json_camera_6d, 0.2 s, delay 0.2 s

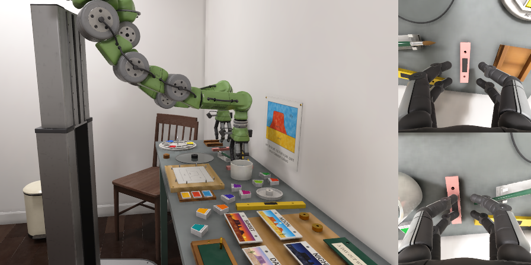R 170 119 1310, -2 97 26, -18 -26 95, 23, tips 19 -20 147, 18 19 147, -18 19 146, -18 -19 147. L 123 30 1581, -1 98 20, -31 -19 93, 49, tips 18 33 147, 18 -32 146, -18 -33 147, -18 33 146. Base. Camera 413, 1 -98 -20
{"right": {"position": [0.170, 0.119, 1.310], "rotation": [-0.983, 0.026, -0.183, -0.183, -0.259, 0.948], "gripper": 0.023, "thumb": [0.019, -0.020, 0.147], "index": [0.018, 0.019, 0.147], "middle": [-0.018, 0.019, 0.146], "ring": [-0.018, -0.019, 0.147]}, "left": {"position": [0.123, 0.030, 1.581], "rotation": [-0.951, 0.052, -0.306, -0.310, -0.192, 0.931], "gripper": 0.049, "thumb": [0.018, 0.033, 0.147], "index": [0.018, -0.032, 0.146], "middle": [-0.018, -0.033, 0.147], "ring": [-0.018, 0.033, 0.146]}, "base": [0.000, 0.000, 0.000]}

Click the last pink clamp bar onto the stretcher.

{"right": {"position": [0.171, 0.113, 1.290], "rotation": [-0.981, 0.029, -0.191, -0.193, -0.211, 0.958], "gripper": 0.034, "thumb": [0.019, -0.025, 0.147], "index": [0.018, 0.024, 0.147], "middle": [-0.018, 0.024, 0.146], "ring": [-0.018, -0.025, 0.147]}, "left": {"position": [0.123, 0.029, 1.580], "rotation": [-0.951, 0.052, -0.306, -0.310, -0.192, 0.931], "gripper": 0.050, "thumb": [0.018, 0.033, 0.147], "index": [0.018, -0.032, 0.147], "middle": [-0.018, -0.033, 0.146], "ring": [-0.018, 0.033, 0.146]}, "base": [0.000, 0.000, 0.000]}
